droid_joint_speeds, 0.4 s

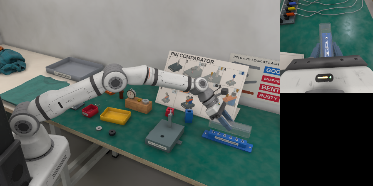R joints 70 62 45 136 -43 65, 263 -844 94, -24 -69 -68, -94 34 0, 41. Torso joints 391. Camera -673 -610 746, 86 16 -49, 18 -98 0

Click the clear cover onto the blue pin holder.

[0.01, 0.07, -0.05, 0.02, 0.00, -0.01, 0.72, 0.000]
